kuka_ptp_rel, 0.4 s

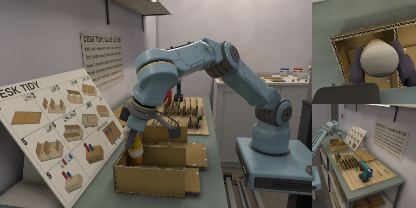R joints -39 51 32 51 -77 95 35, 543 491 970, 39 -10 -91, 3 -99 12, 37. Torso joints 405. Base. Camera 381 976 1205, 18 -95 -26, -98 -18 -3

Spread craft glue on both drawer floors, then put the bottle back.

PTP_REL {A1 1.00, A2 -0.34, A3 2.10, A4 -0.95, A5 2.04, A6 -2.94, A7 2.04}
GRIP(32.8)
